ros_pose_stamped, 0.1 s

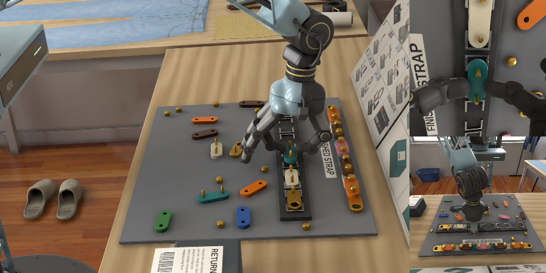R 755 -53 801, -14 0 -99, -99 0 14, 18, tips 0 -23 158, 30 94 176, 0 19 160, -30 95 177. Camera 714 -1305 1512, -10 88 -47, 99 6 -9
pose: {position: {x: 0.7548, y: -0.0532, z: 0.8012}, orientation: {x: 0.707, y: -0.704, z: -0.052, w: 0.049}}
gripper: {position: 0.0181}
thumb: {thumb_x: 0.0000, thumb_y: -0.0228, thumb_z: 0.1580}
index: {index_x: 0.0303, index_y: 0.0940, index_z: 0.1759}
middle: {middle_x: 0.0000, middle_y: 0.0186, middle_z: 0.1603}
ring: {ring_x: -0.0303, ring_y: 0.0947, ring_z: 0.1766}

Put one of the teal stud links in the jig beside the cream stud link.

pose: {position: {x: 0.7536, y: -0.0505, z: 0.7979}, orientation: {x: 0.707, y: -0.704, z: -0.052, w: 0.049}}
gripper: {position: 0.0031}
thumb: {thumb_x: 0.0000, thumb_y: -0.0178, thumb_z: 0.1557}
index: {index_x: 0.0303, index_y: 0.0941, index_z: 0.1759}
middle: {middle_x: 0.0000, middle_y: 0.0108, middle_z: 0.1569}
ring: {ring_x: -0.0303, ring_y: 0.0946, ring_z: 0.1767}
